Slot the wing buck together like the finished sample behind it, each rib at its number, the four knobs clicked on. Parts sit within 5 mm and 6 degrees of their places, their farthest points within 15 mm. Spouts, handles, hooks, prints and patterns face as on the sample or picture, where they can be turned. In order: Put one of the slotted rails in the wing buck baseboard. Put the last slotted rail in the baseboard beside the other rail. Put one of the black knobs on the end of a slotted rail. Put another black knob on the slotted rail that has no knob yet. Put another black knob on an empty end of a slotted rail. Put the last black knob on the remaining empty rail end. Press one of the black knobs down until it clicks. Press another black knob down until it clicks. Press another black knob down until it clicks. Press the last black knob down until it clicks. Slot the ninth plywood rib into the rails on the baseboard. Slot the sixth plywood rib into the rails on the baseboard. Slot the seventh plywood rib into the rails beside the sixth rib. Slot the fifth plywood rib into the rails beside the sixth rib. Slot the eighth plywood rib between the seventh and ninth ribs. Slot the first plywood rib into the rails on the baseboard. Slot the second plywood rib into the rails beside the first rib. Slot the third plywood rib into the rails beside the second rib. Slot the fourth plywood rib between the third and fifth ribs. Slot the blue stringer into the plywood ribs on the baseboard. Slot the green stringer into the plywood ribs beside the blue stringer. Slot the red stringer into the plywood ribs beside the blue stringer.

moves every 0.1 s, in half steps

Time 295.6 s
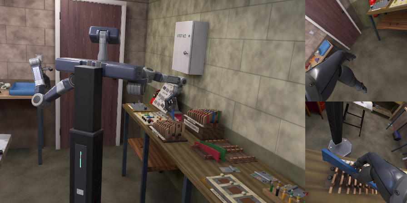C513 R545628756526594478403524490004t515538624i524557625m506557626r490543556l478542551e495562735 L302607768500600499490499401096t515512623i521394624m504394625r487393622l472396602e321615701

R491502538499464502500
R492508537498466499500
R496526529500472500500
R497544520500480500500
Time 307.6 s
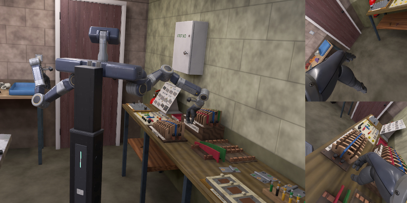C513 R579640727500599488459511591017t515530625i524563625m507563626r490541566l479539559e526555719 L303607767500600499490499401096t515512623i521394624m504394625r487393622l472396602e321615701

R529502462502538497500e515492486
R530502460502536497500e512492487
R529502462504536498500
R529500462502538497500
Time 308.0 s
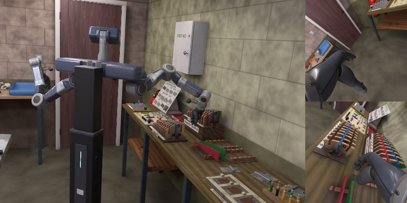C513 R585641719499600491487509599017t515530625i524563625m507563626r490541566l479539559e529553716 L303607767500600499490499401096t515512623i521394624m504394625r487393622l472396602e321615701

R529500462502538497500
R527500460504538495500
R527502460504538495500e508492489
R529502462501536496500e508492489
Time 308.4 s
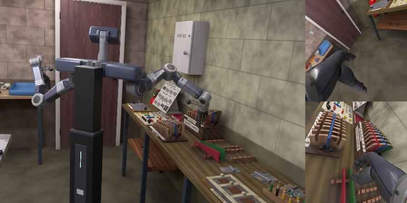C513 R591641710499600493516507598017t515530625i524563625m507563626r490541566l479539559e531552714 L303607767500600499490499401096t515512623i521394624m504394625r487393622l472396602e321615701

R528502463501536496500e506494492
R527500460501538496500
R529500462501538496500
R528500463501538496500
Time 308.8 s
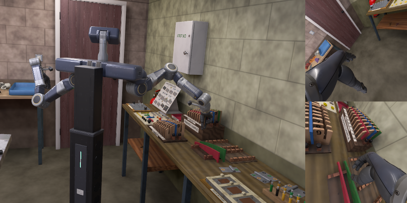C513 R598641702500600494544505590017t515530625i524563625m507563626r490541566l479539559e532551712 L303607767500600499490499401096t515512623i521394624m504394625r487393622l472396602e321615701

R526502462501536496500
R527502460501536496500e505498494
R529502462500538497500e504498495
R529500462500538497500e504504498
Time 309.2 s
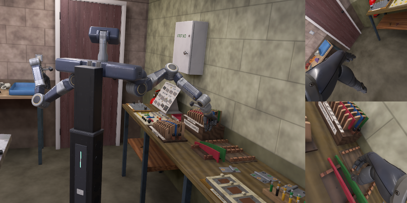C513 R604642694501600494568504574017t515530625i524563625m507563626r490541566l479539559e533551711 L303607767500600499490499401096t515512623i521394624m504394625r487393622l472396602e321615701

R528500463499538494500e502504501
R526502462499538494500
R528502463498536496500
R526510465498534496500
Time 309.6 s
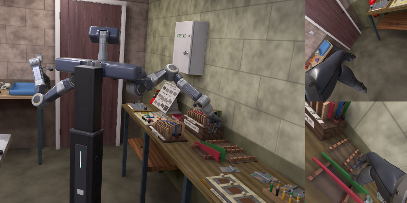C513 R610642686502600493586502551017t515530625i524563625m507563626r490541566l479539559e534553711 L303607767500600499490499401096t515512623i521394624m504394625r487393622l472396602e321615701

R524526468498532496500e507522500
R518542473498524496500e512530497
R512552484498516499500e512534497
R506552492500508500500
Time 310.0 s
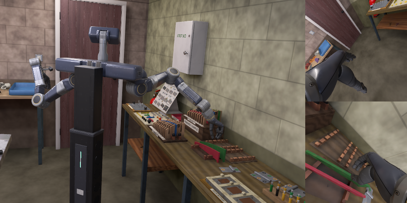C513 R614651681503600491594500534017t515530625i524563625m507563626r490541566l479539559e536559711 L303607767500600499490499401096t515512623i521394624m504394625r487393622l472396602e321615701

R501540496
R500524497
hold
R498502499
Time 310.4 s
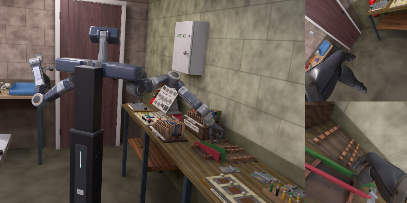C513 R614657680503600491594500533017t515530625i524563625m507563626r490541566l479539559e538564711 L303607767500600499490499401096t515512623i521394624m504394625r487393622l472396602e321615701

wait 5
R500498500
hold
hold
hold
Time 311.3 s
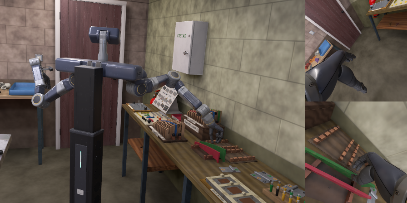C513 R614657681503600491594500533017t515530625i524563625m507563626r490541566l479539559e538564711 L303607767500600499490499401096t515512623i521394624m504394625r487393622l472396602e321615701

R500514497
R499528494
R501532496
R500526497
